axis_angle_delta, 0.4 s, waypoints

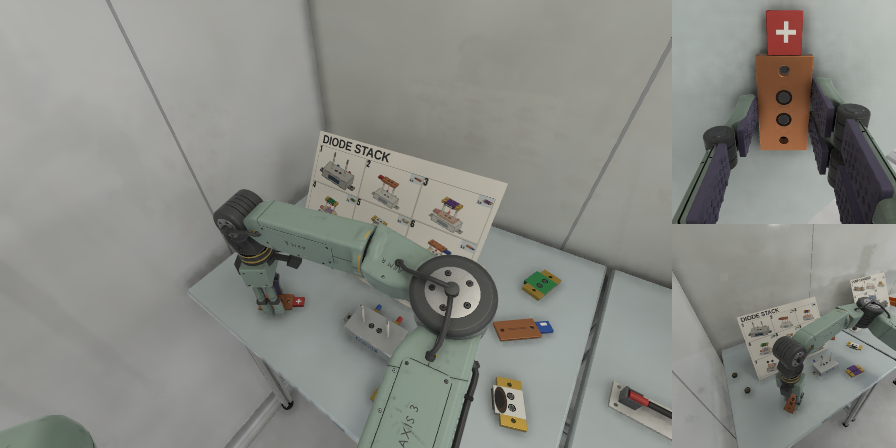R 406 469 22, 0 0 -100, -63 -78 0, 38. Base. Camera 332 11 612, 36 64 -67, 81 -57 -11

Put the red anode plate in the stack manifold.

position: 0.1 -0.4 1.9; rotation: -0.01 0.01 1.00 2.5; gripper: 3.0
